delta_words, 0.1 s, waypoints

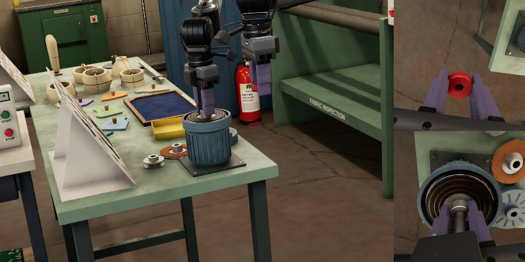R -30 490 1674, 0 100 0, -53 0 85, 27. L 106 389 1457, -1 100 0, -26 0 97, 32. Base. Camera 644, -3 31 95, 99 11 0

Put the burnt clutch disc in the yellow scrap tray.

R up 10 tipaway 0 close 27 L right 0 close 32 B500500500
